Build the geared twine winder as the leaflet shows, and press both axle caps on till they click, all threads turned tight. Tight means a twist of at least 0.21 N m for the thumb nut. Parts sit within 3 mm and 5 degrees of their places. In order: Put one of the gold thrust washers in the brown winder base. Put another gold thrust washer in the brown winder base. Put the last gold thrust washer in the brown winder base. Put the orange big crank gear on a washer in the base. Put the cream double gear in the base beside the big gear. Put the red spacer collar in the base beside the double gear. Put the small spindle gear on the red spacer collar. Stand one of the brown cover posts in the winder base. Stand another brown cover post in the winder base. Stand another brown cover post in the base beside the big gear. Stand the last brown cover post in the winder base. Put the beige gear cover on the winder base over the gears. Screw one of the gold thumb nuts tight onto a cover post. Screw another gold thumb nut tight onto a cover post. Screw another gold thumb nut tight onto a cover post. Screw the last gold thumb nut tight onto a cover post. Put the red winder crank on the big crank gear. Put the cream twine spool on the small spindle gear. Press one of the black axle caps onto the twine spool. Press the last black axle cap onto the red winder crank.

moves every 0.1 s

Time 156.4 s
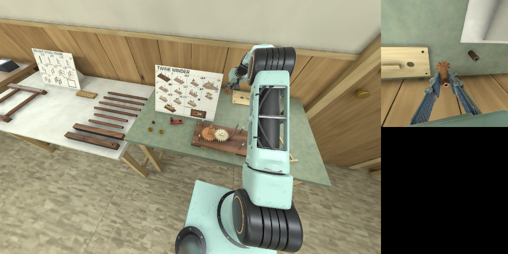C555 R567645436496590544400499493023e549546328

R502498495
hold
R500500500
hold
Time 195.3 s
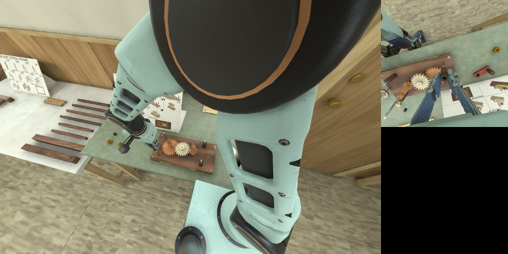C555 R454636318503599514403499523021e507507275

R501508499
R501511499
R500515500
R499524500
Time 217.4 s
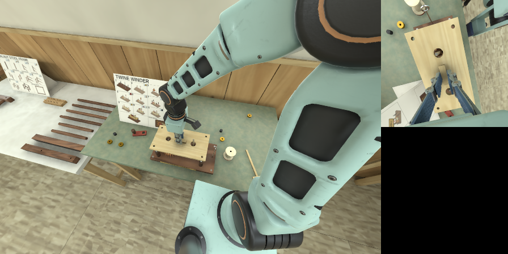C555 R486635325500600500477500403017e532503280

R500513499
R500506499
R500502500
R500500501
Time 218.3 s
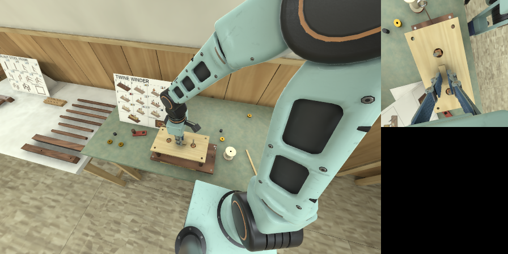C555 R485638325499600501477500403017e531505283

R500502499501499500500
R500504499
R501504499
R501504500
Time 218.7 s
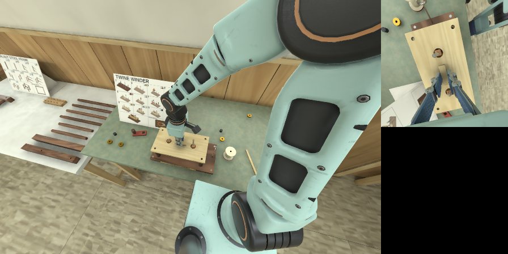C555 R485640325499600502478501403017e531505284

R500503500
R500502500
hold
hold
R500497500
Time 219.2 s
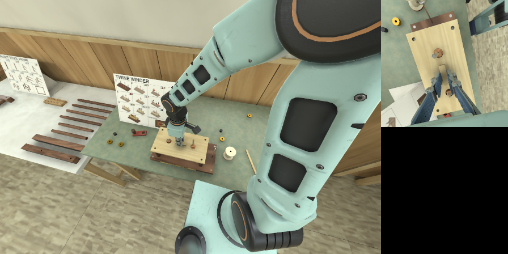C555 R486640325499600502478501403017e530505284

R500493500
R499491500
R500492500
hold
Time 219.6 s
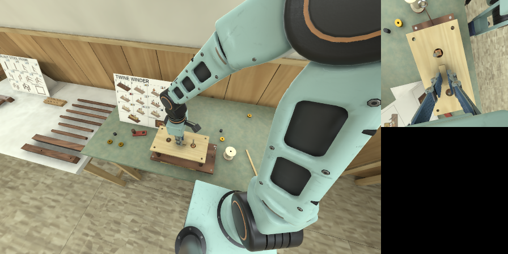C555 R486637325500600501478501403017e531504282

R500500500
R500502500
hold
hold
hold
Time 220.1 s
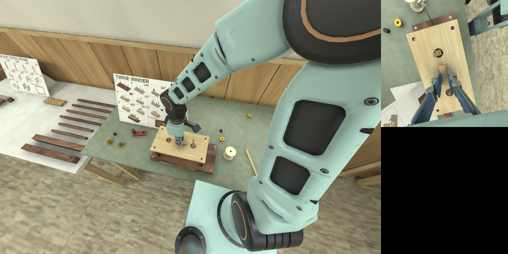C555 R486638325499600501478501403017e531505282

R500500500498500498500
R499501501497501496500
R499503501498501496500
R499505500499500498500
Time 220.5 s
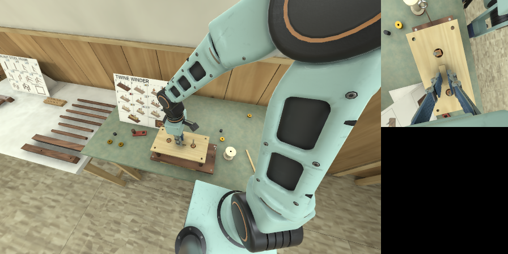C555 R485639325504600498477499403017e529506286

R500505500
R500504500
hold
hold
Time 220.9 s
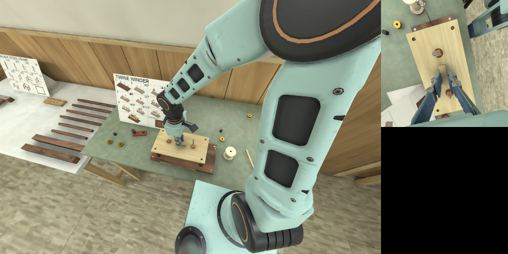C555 R485641325504600498477499403017e529507287

hold
R500502500
R500506500
R500511500
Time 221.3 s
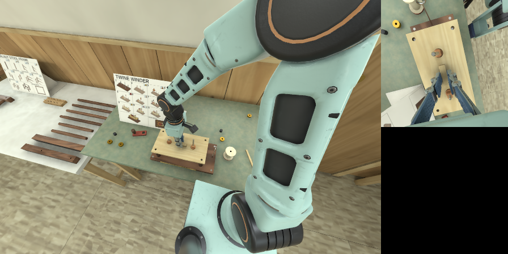C555 R485643325504600498477499403017e528507288

R500514500
R500512500
R500508500
hold
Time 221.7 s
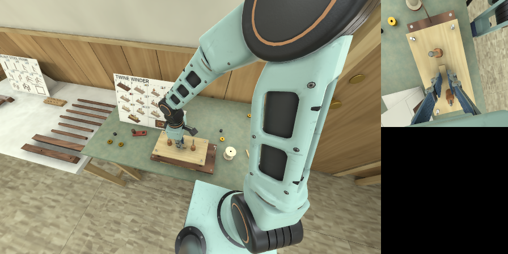C555 R485647325504600498477499403017e527510292

hold
R500502500500500500510
hold
hold
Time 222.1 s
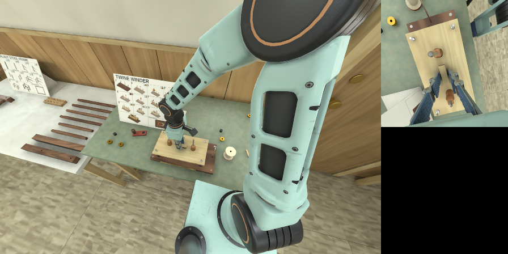C555 R485648325504600498477499403028e527510293

hold
R500498500
R500492500
R501483500
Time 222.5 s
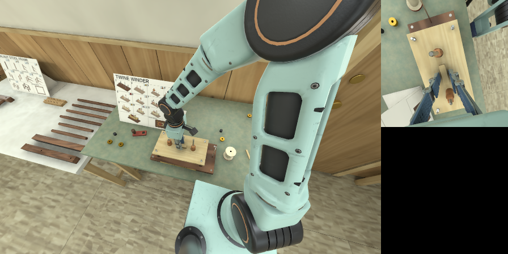C555 R485645325504600498477499403028e527509291

R502470501
R504458503
R513455507
R523458512500501501522
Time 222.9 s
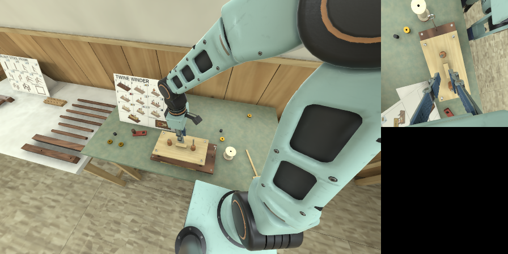C555 R489628327504600499477500403028e532503280

R532467519
R540476524
R543486525
R545493527
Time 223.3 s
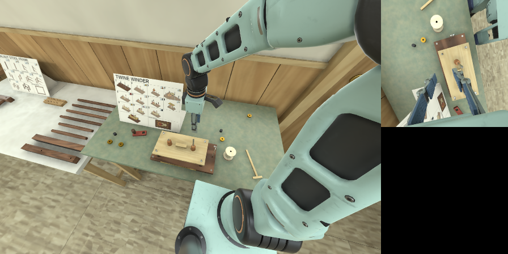C555 R507618338503600498476499403050e537501272

R546499527500501500500
R546502527
R546505526
R545508526501500500500
